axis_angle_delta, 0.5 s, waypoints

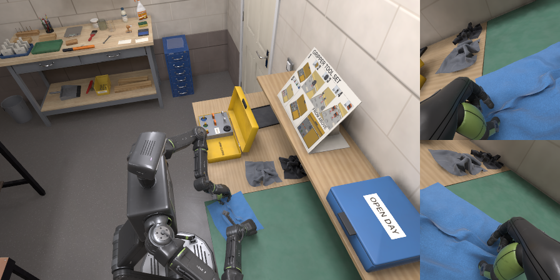R 426 -83 14, -9 21 -97, 94 34 -1, 18, tips 16 24 123, 16 70 124, 7 43 72, -10 40 64, -21 40 58. L 363 98 13, 8 -22 -97, -94 -33 0, 8, tips 16 -30 122, 17 -63 123, 6 -44 69, -10 -40 61, -21 -40 55. Base. Camera 207 -699 1397, 8 68 -73, 98 -18 -6

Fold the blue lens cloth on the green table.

right position: 0.4 0.2 -0.1; rotation: -0.38 0.93 0.04 0.2; gripper: 0.7; thumb: 0.0 0.7 0.0; index: 0.0 -0.7 0.0; middle: 0.0 0.0 -0.6; ring: 0.0 0.0 -0.6; little: 0.0 0.1 -0.4
left position: 0.6 0.3 0.0; rotation: 0.39 -0.89 0.22 0.1; gripper: 1.8; thumb: -0.1 0.6 0.2; index: -0.2 -0.6 0.2; middle: 0.0 0.0 0.6; ring: 0.0 0.0 0.3; little: 0.0 0.0 0.1
